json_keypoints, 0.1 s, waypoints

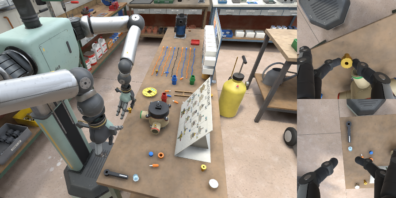R 453 -300 291, 1 0 -100, -1 100 0, 36, tips 0 -28 145, 23 99 133, 0 26 147, -23 101 131. L 385 106 105, 0 0 -100, 46 89 -1, 20, tips 0 20 144, 23 -83 144, 0 -18 146, -23 -88 141. Base. Camera 722 -619 857, -21 73 -65, 97 23 -5
{"right": {"points": [452.3, -300.3, 411.2, 453.3, -327.8, 291.1, 452.6, -271.6, 291.3], "thumb": [0.0, -27.9, 144.9], "index": [23.0, 98.7, 132.6], "middle": [0.0, 26.1, 146.7], "ring": [-23.0, 101.0, 130.7]}, "left": {"points": [385.2, 107.0, 225.1, 394.1, 124.3, 105.0, 375.5, 88.6, 105.2], "thumb": [0.0, 20.3, 144.3], "index": [23.0, -83.2, 143.6], "middle": [0.0, -17.6, 146.0], "ring": [-23.0, -87.7, 140.9]}, "base": [0.0, 0.0, 0.000]}

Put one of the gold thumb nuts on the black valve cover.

{"right": {"points": [452.3, -300.3, 411.3, 453.3, -327.8, 291.2, 452.6, -271.7, 291.4], "thumb": [0.0, -27.6, 144.8], "index": [23.0, 102.8, 128.6], "middle": [0.0, 26.7, 146.7], "ring": [-23.0, 102.8, 129.5]}, "left": {"points": [423.1, 98.8, 267.8, 423.5, 111.3, 147.7, 422.3, 85.0, 147.8], "thumb": [0.0, 8.3, 140.0], "index": [23.0, -87.8, 139.6], "middle": [0.0, 0.5, 138.6], "ring": [-23.0, -88.4, 140.2]}, "base": [0.1, 0.1, 0.000]}
